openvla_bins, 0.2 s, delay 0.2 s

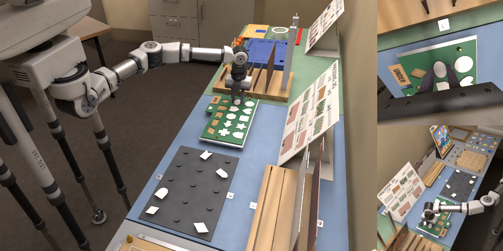R 226 -116 1305, 7 78 62, 93 18 -33, 29. Base. Camera 786, -8 -77 -63

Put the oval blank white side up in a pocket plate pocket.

128 128 128 128 128 128 102 128 128 128
